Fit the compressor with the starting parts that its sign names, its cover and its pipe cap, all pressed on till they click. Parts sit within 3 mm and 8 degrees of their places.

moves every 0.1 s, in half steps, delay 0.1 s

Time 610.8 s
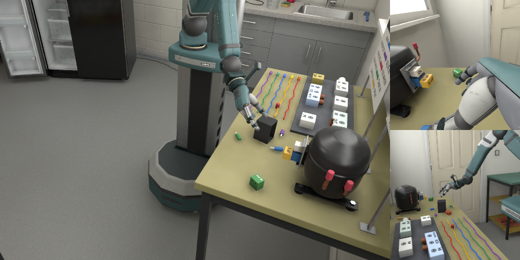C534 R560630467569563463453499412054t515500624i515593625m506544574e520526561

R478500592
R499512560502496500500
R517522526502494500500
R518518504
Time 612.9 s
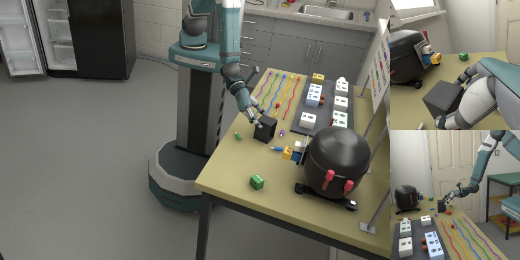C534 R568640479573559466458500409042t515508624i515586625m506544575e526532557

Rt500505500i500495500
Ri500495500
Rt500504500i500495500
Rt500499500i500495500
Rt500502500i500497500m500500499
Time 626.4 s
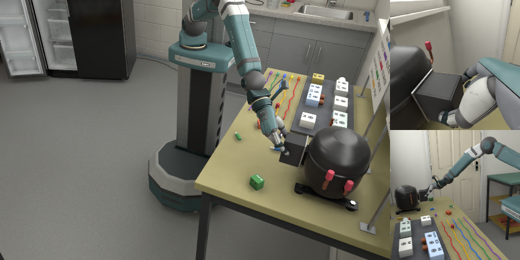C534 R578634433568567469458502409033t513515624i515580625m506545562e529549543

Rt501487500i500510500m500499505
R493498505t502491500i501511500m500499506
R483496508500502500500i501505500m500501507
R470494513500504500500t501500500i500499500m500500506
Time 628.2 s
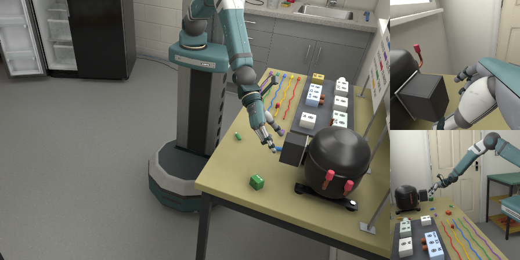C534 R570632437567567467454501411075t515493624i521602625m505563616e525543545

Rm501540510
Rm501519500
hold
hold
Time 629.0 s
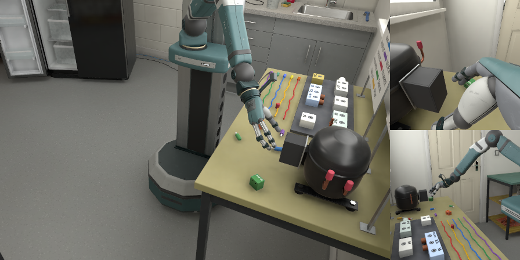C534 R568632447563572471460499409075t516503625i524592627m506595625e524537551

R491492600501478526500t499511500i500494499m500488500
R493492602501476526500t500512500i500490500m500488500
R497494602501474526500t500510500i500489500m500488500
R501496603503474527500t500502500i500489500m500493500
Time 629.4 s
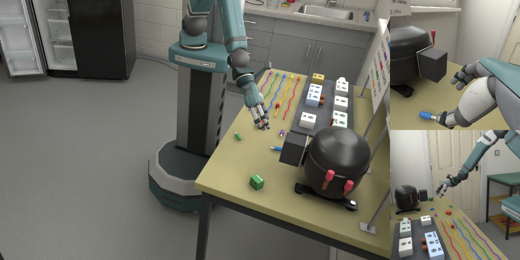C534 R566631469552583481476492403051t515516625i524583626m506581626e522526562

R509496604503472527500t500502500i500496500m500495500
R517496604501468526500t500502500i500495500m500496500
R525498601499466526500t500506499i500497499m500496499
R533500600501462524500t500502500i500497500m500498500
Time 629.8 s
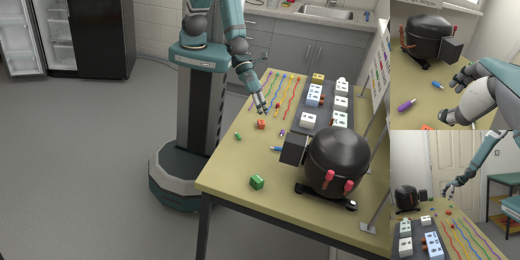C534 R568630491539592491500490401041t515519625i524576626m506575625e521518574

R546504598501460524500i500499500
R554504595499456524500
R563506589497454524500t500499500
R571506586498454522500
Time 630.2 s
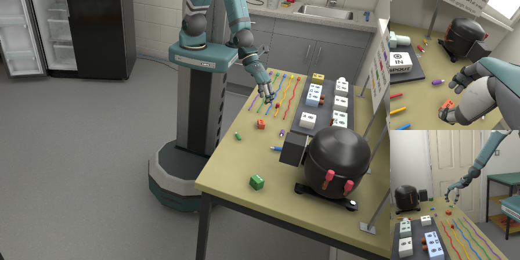C534 R577631510523597499532492406040t515520625i524575626m506575626e522515583

R575508583498452522500
R576510581496452522500
R576514581496452520500
R572520576496454518500
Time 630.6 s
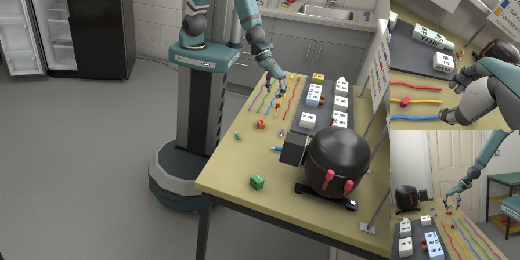C534 R591634527507600501564497423041t515519625i524575626m506575626e527515587

R552532556496466514500
R531536532497480506500
R514526516500492502500
hold
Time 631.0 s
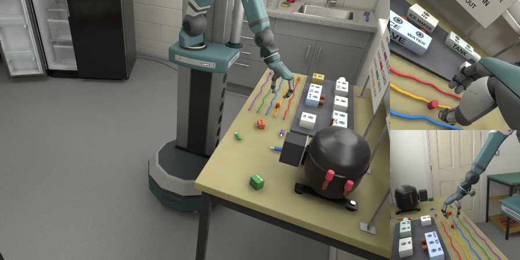C534 R598640534500600500576500435041t515519625i524575626m506575626e533518585

hold
hold
R502514500t500502500i500499500m500499500
R502530500t501507499i500496499m500496499
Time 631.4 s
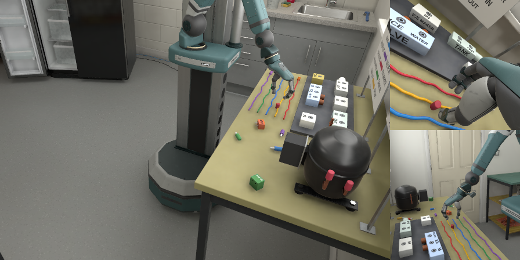C534 R598641535500600500576500435040t515519625i524574626m506574626e534518585

R502540498t500502500i500499500m500499500
R502540498t500508499i500496500m500496499
R500536500t500499500i500499500m500499500
R500528500
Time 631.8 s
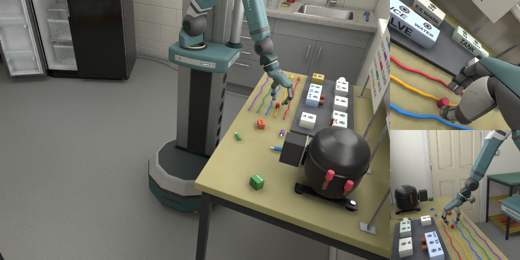C534 R599650535500600500576500435030t515525624i524571625m506571625e539522581

R500520500
R500512500
hold
hold
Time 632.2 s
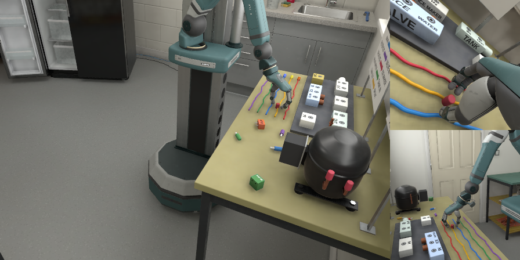C534 R599653535500600500576500435034t515522624i524571625m506571625e541524579

R500500500
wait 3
Rt500504500i500496500m500496500
hold
Rt500504500i500496500m500496500
Rt500504500i500496500m500496500
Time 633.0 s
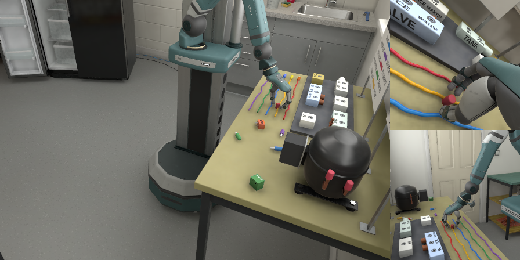C534 R599653535500600500576500435027t515526624i524568625m506568625e541524579

Ri500496500m500496500
Rt500503500i500496500m500496500
Rt500504500i500496500m500496500
Ri500496500m500496500
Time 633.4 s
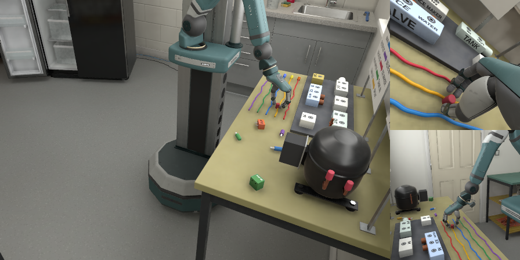C534 R599653535500600500576500435019t516529624i524563625m506563625e541524579

Rt499504500i500496500m500496500
Rt499504500i500496500m500495500
Rt500504500i500495500m500495500
Rt500499500i500495500m500501500
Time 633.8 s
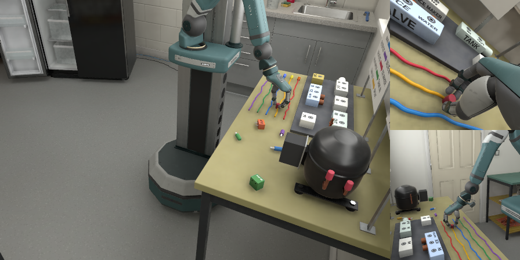C534 R599653535500600500576500435011t515533625i524558625m506559626e541524579

Ri500497500
Rt500508498i499498499m500496498
Rt501516496i499497498m500492497
Rt501511497i499498498m500494498
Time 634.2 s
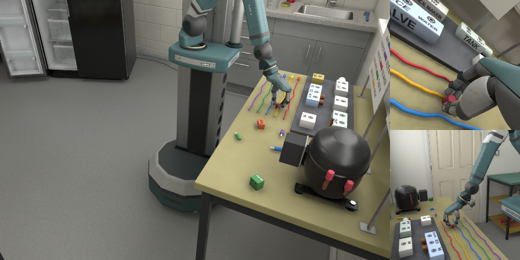C534 R599653535500600500576500435010t515533624i524556625m506559625e541524579

R498492500t501511497i499496499
R498476500t501511496i499495498m499493497
R502460486500502500500t501512496
R508448465500506500500
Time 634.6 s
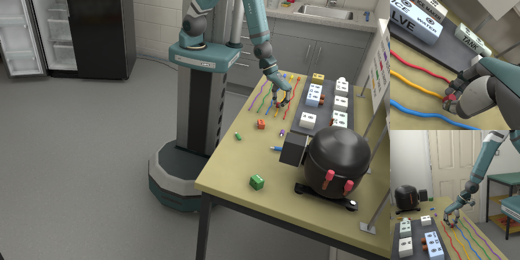C534 R599650534500600500576500435008t515535624i524556625m506558625e538522581

R515442439500508500500
R519444422500510500500
R520448412500510500500
R520452408500510500500
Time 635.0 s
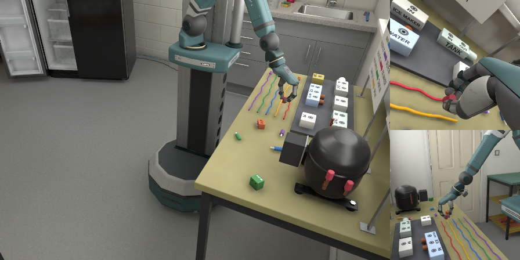C534 R602638521500600500571500430008t516535624i524556625m506558625e536521579

R518454407498510500500
R518456407498510500500
R518456407498508500500
R521456406500508500500
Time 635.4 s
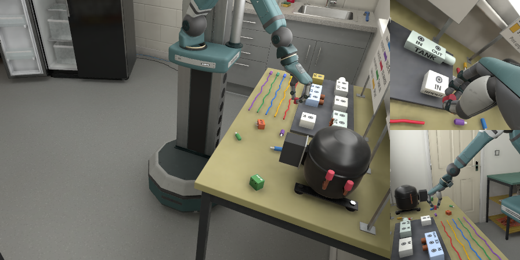C534 R606628501500600500566500425008t516535624i524556625m506558625e537525573

R521456406500508500500
R518456407498508500500
R518456407498508498500m500492497
R520456408498508500500t500512497
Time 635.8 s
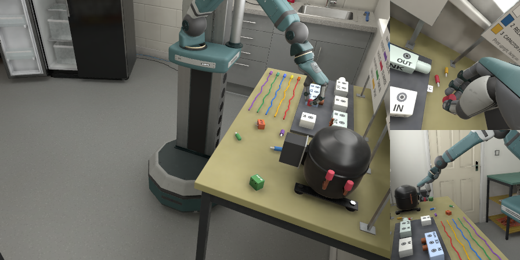C534 R611618481500600500562501421008t516535624i524556625m506558625e540532564

R520458408498506500500t500513496
R520460408498506500500
R517470417t500515495i498494498m500491496
R514486431498504500500t500513496i499495499m500492497
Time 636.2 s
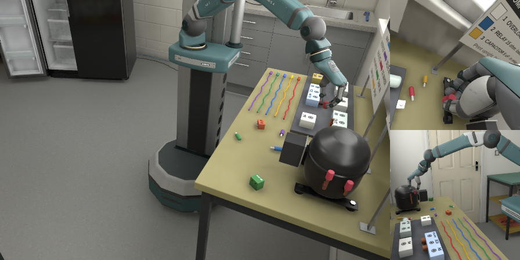C534 R615610462500600501558501419008t516535624i524556625m506558625e545547553

R509502455t500515495m499491496
R504512478498502498500t500517494i499494498m499490495
R501512494t500512496i499496498m499492496
hold
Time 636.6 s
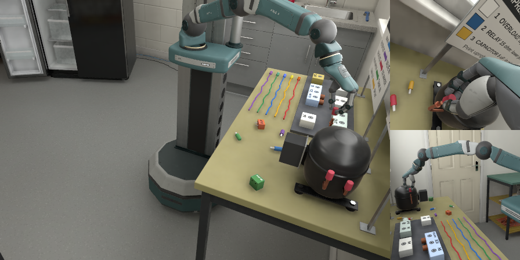C534 R617611454500600500557500418007t515535624i524556625m506558625e547555548

hold
hold
hold
R502502500502496504500
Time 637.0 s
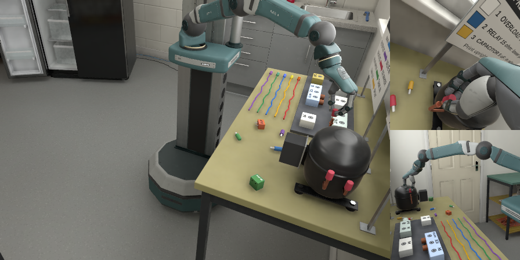C534 R617612454500600500557500418008t515534624i524556625m506558625e547555548

R506506499507490513500
R506510499510488517500
R502514500t500513496
R498512502t500515495i498495499m500491496
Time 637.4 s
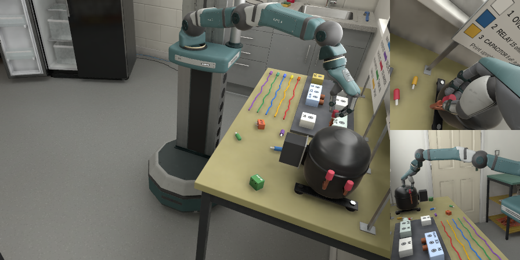C534 R618614453491600505562509422007t515534624i524556625m506558625e551569544

R498506504t499512496i499496499m500492497
R500510500500500500500
R502512498
R500514500t500514495m500491495
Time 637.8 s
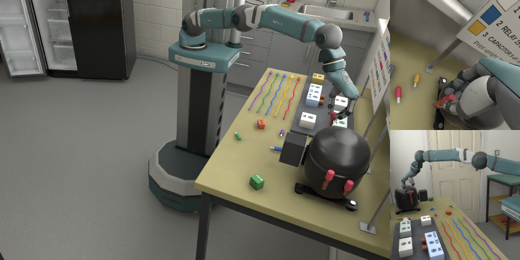C534 R618616454491599505562509422008t515534624i524556625m506558626e551569544

R498508502t500512496m500492496
R498506502
R500506500
hold
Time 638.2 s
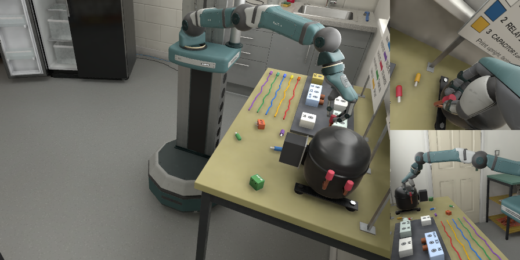C534 R617618454491600505562509422008t515535624i524556625m507558625e550567544

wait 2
R500498500t500507498i499498499m499495498
R500496500t500501500i500499500m500499500
Rt500498500i500502500m500502500
Rt500496500i500504500m501504500
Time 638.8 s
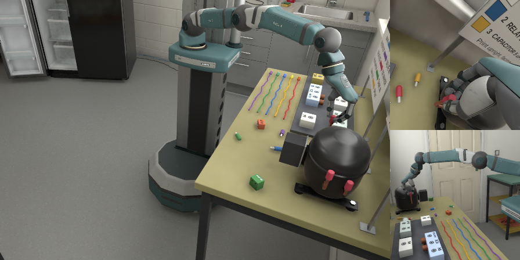C534 R617617454491600505562509422009t515533625i524556625m507559626e550568544

R500492500t500491499i500510500m500510499
R498484502t500488500i500516500m500514499
R493476505t500492500i500511500m499509500
R487472509
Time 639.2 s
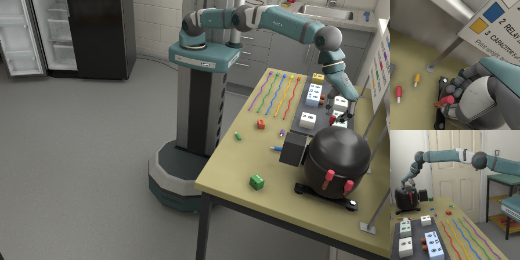C534 R617615454491600505562509422031t515524624i524569625m507571625e550566545

R481478512
R474488515500502500500m500499500
R478500514
R487506509
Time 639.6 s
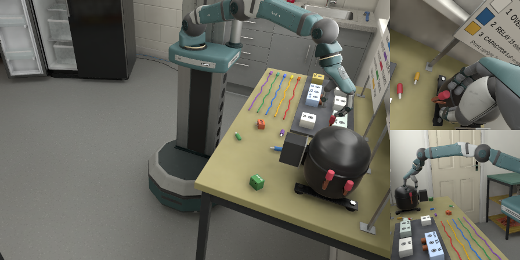C534 R613612457491600505561509421035t515522624i524571625m506572625e547555548

R496512504
R498512500
R498514500
R498514500
